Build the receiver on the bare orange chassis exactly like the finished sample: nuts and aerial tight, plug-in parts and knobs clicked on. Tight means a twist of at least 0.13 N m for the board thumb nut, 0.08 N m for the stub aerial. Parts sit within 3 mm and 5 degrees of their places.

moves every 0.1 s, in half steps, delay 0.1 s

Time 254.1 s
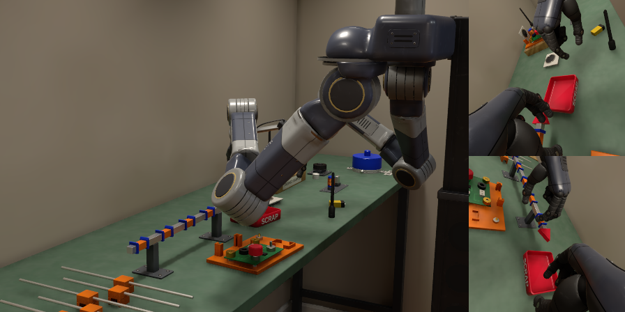C511 R541594698500600500404500472017t515525624i515570626m506543574r490540566l479539559e623587685 L509594670502600500507500400043t515482624i524425625m506424625r490460566l478461560e503575576

L491486598498462502500e498450593
L489486599498464502500e506444593
L489496597500476502500e519450586
L489510590500488502500e527458574
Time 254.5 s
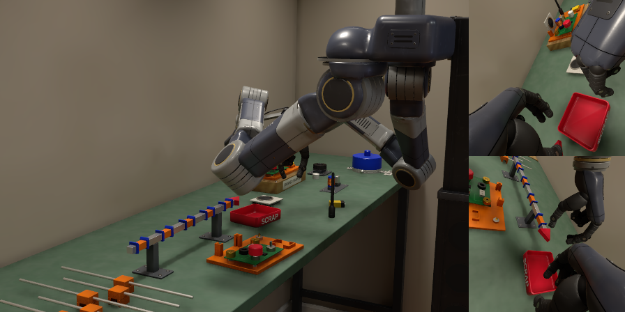C511 R541594698500600500404500472017t515525624i515570626m506543574r490540566l479539559e623587685 L508591693502600499532499405043t515482624i524425625m506424625r490460566l479461560e505563597

L491530559e523478546
L493544526e516500517
L493534504
L495514495
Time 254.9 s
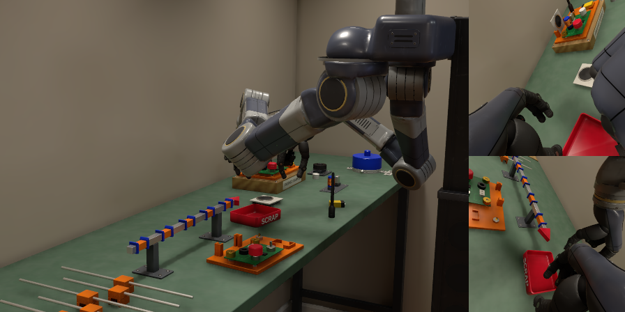C511 R541594698500600500404500472017t515525624i515570626m506543574r490540566l479539559e623587685 L507597705501600499535498406043t515482624i524425625m506424625r490460566l479461560e509561603

hold
hold
hold
hold
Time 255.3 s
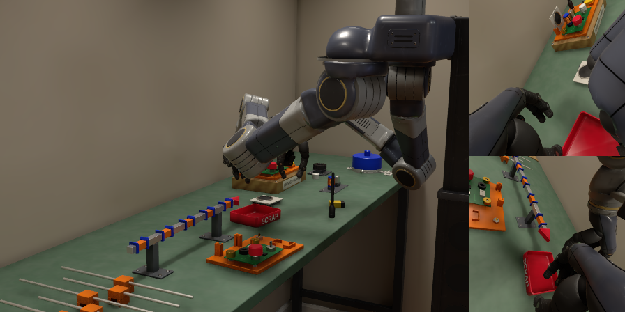C511 R541594698500600500404500472017t515525624i515570626m506543574r490540566l479539559e623587685 L507598704501600499535499406043t515482624i524425625m506424625r490460566l479461560e509561603

hold
L497500497
hold
hold
hold
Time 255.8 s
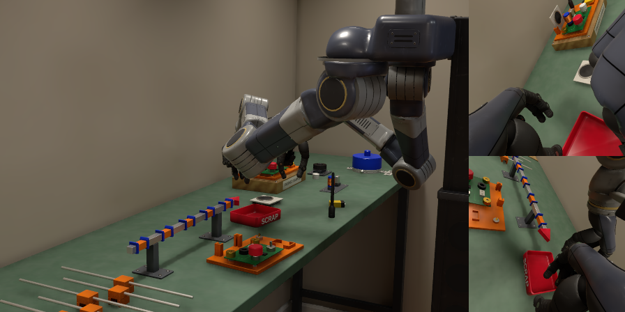C511 R541594698500600500404500472017t515525624i515570626m506543574r490540566l479539559e623587685 L506598704501600499535499407043t515482624i524425625m506424625r490460566l479461560e509561603

B500499500
B500495500
B500489500
B500483500
B500477501
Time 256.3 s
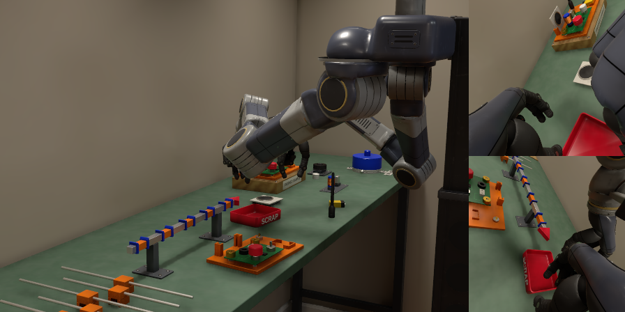C511 R542594700500600500404500472017t515525624i515570626m506543574r490540566l479539559e625587689 L508598706501600499535499407043t515482624i524425625m506424625r490460566l479461560e511561606

B500472501
B500466501
L502498498 B500461500
B500457501
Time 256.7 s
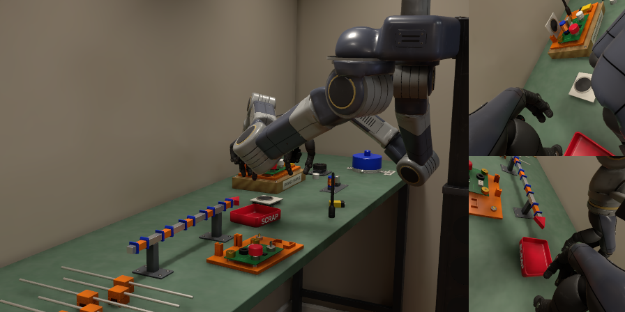C511 R548594712500600500404500472017t515525624i515570626m506543574r490540566l479539559e631587702 L514598718501600499536499407043t515482624i524425625m506424625r490460566l479461560e518561619

B500453501
B500449501
B500445501
B500443501
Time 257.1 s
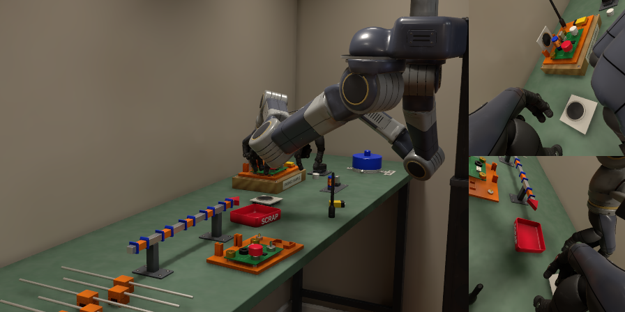C511 R558594731500600500404500472017t515525624i515570626m506543574r490540566l479539559e642587722 L524598737501600499536499407043t515482624i524425625m506424625r490460566l479461560e529561638

B501440501
B501438501
B500437501
B500437501
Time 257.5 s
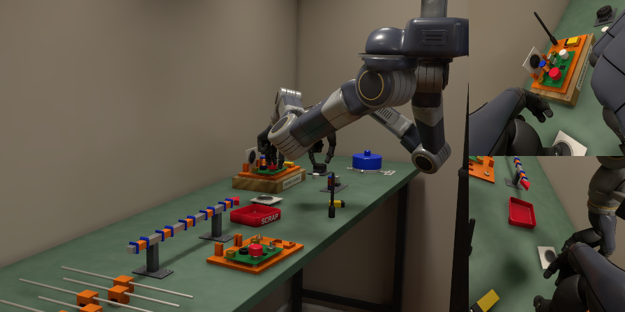C511 R570594755500600500404500471017t515525624i515570626m506543574r490540566l479539559e654587746 L536598761501600499536499407043t515482624i524425625m506424625r490460566l479461560e541561662

B500436501
B500436501
B500438501
B500440502
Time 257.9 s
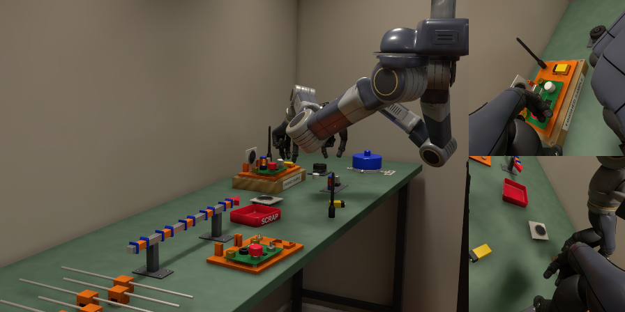C511 R583594780500600500404500471017t515525624i515570626m506543574r490540566l479539559e667587771 L549598785501600499537499407043t515482624i524425625m506424625r490460566l479461560e554561687

B500441502
B500443501
B500447500
B500451501
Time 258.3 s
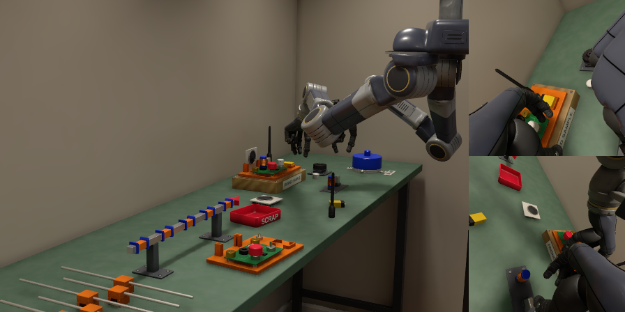C511 R595594802500600500404500471017t515525624i515570626m506543574r490540566l479539559e678587793 L560598808501600499537499407043t515482624i524425625m506424625r490460566l479461560e566561709

B500455501
B500459501
B500464501
B500469501
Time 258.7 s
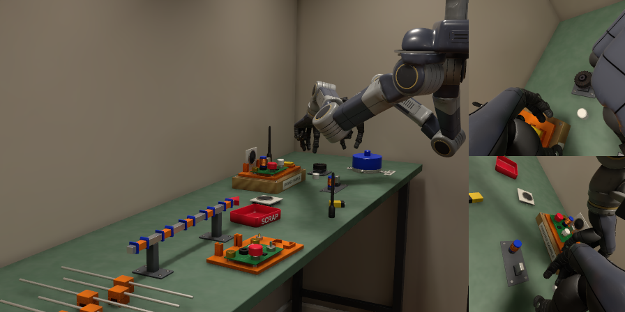C511 R603594819500600500405500470017t515525624i515570626m506543574r490540566l479539559e686587810 L569598825501600499537499407043t515482624i524425625m506424625r490460566l479461560e574561725

B500474500
B500480500
B500486500
B500492500
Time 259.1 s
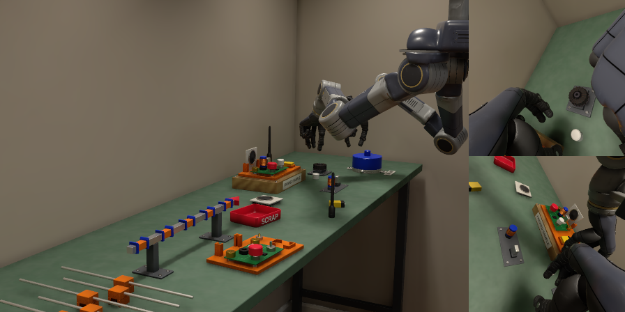C511 R608594829500600500405500470017t515525624i515570626m506543574r490540566l479539559e691587818 L574598834501600499537499407043t515482624i524425625m506424625r490460566l479461560e579561733

hold
hold
hold
hold
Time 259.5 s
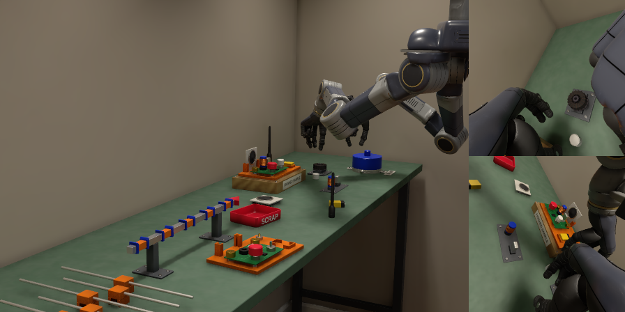C511 R609594830500600500405500470017t515525624i515570626m506543574r490540566l479539559e691587819 L574598835501600499537499407043t515482624i524425625m506424625r490460566l479461560e579561733

hold
R513500524 L502520500t500499500m500501500
R527498549 L502544498t500494499i499503499m500503499r500500499l500500499
R538498571 L503562497t500499500i500501500m500501500r499500500l501500500
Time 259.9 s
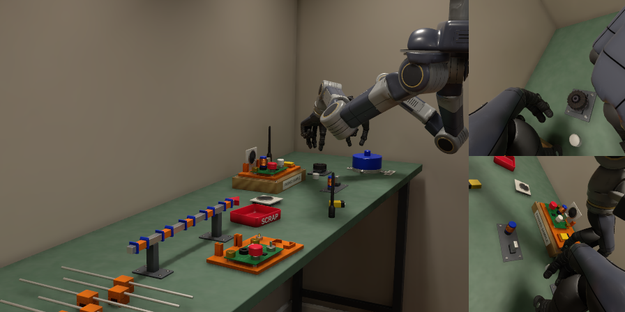C511 R611594834500600500405500470017t515525624i515570626m506543574r490540566l479539559e692587819 L574602835501600499537499407042t515482624i524425625m506425625r490460566l478461560e580563733

R543500583 L505568497502500502500t500494499i500503500m500503499r500500499l500500499
R544500587 L503558497t500502501i500499501m500499501r500500501l500500501
R543500583e519472531 L503542497m500499500r501500500
R536498568e516472527 L502522498
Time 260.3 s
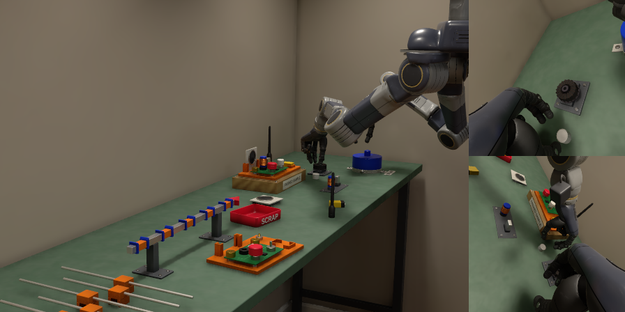C511 R620595852500600500405500470017t515525624i515570626m506543574r490540566l479539559e697582825 L575615835500600500537500407037t515479624i524427625m506427625r490460566l478461559e583568732

R527498549e509480521 L502506498
R516498525 Lr499500500
hold
hold
